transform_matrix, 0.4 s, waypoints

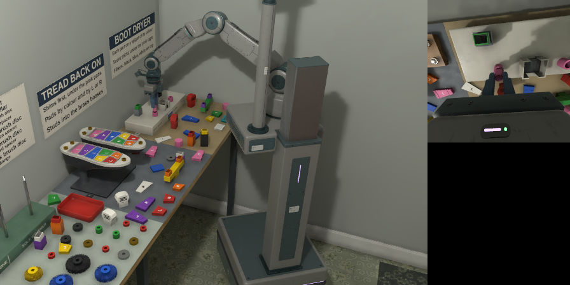R 394 515 112, 0 -1 -100, 81 -58 0, 17. Base. Camera -1683 783 1174, 82 -23 -52, -25 -97 3
matrix: 0.583 0.812 -0.001 0.394 0.812 -0.583 -0.005 0.515 -0.005 0.002 -1.000 0.112; gripper: 0.017
base: 0.000 0.000 0.000

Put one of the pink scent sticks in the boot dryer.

matrix: 0.583 0.812 -0.009 0.394 0.812 -0.583 0.000 0.515 -0.006 -0.007 -1.000 0.095; gripper: 0.012
